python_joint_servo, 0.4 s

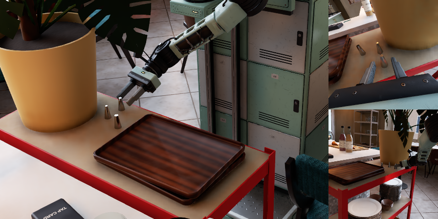R joints -65 85 -51 126 16 -49 66, 750 -57 32, 89 -16 -43, -18 -98 0, 44. Torso joints 786. Camera 1839 1105 890, -64 -58 -50, -64 77 -8
arm.servo_j([-1.133, 1.482, -0.885, 2.204, 0.277, -0.849, 1.147])
arm.gripper.move(0.044)
torso.move(0.786)

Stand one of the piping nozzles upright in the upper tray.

arm.servo_j([-1.100, 1.499, -0.885, 2.154, 0.275, -0.836, 1.140])
